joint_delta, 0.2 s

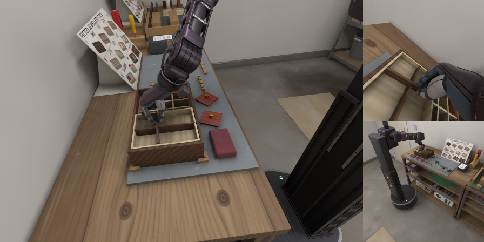R joints 78 22 -114 83 38 -55 95, 574 -56 957, -1 2 -100, 100 -10 -1, 2, tips 12 32 105, 21 45 106, 5 47 105, -8 35 51, -18 34 47. Torso joints 828. Base. Camera 515 357 1319, -3 -74 -68, -99 10 -7

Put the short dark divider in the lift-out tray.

R496502499510478491516498t501506498i499497499m500497499r500500500l500500500 B500500500
